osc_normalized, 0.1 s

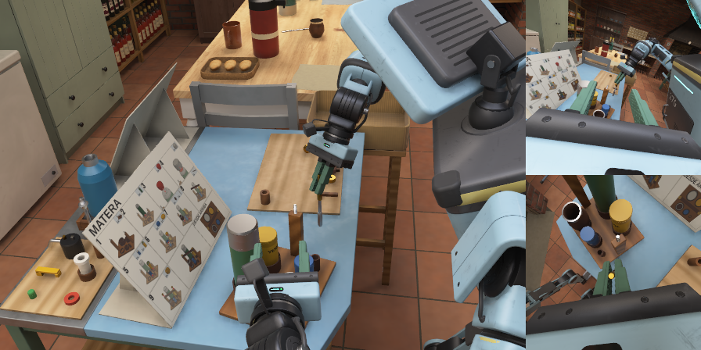R 423 -130 204, 29 41 -86, 82 -57 1, 7. L 407 280 384, 20 -98 -7, -98 -20 4, 57. Base. Camera 254 812 909, 25 -78 -57, -96 -25 -8

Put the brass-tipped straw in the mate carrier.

[0.012, 0.109, 0.006, 0.002, -0.004, 0.016, 1.00, 0.000, 0.000, 0.000, 0.000, 0.000, 0.000, -0.04, 0.000, 0.000, 0.000]
